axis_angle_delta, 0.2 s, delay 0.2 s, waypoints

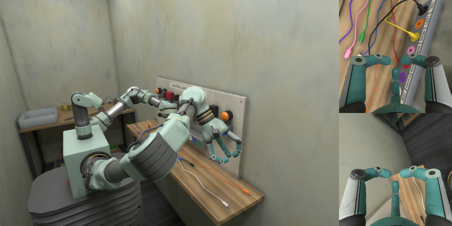R 444 -475 283, 30 -51 -81, -41 70 -59, 23, tips 0 -19 133, 17 9 133, -17 9 132. L 560 148 136, 33 51 -80, 43 67 61, 22, tips 0 19 133, 17 -9 132, -17 -9 132. Base. Camera 2 -878 640, 44 84 -31, 88 -48 -4

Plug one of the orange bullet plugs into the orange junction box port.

right position: 0.0 0.0 0.0; rotation: 0.13 -0.16 0.98 0.6; gripper: 2.3; thumb: 0.0 0.0 0.0; index: 0.0 0.1 0.0; middle: -0.1 0.1 0.0
left position: 0.1 -4.8 -2.0; rotation: -0.04 0.02 1.00 18.1; gripper: 2.3; thumb: 0.0 0.0 0.0; index: 0.0 0.0 0.0; middle: 0.0 -0.1 0.0
base: 0.0 0.0 0.0
